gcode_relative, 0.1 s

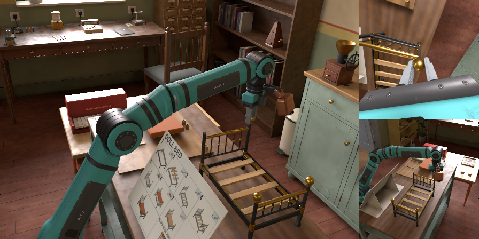R 902 -56 239, 0 0 -100, 95 32 0, 26. Base. Camera 13 -867 889, 49 72 -49, 83 -55 3

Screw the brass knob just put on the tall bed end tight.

G91 G1 X0.0 Y0.0 Z0.0 A0.0 B0.0 C-11.6 S0.0
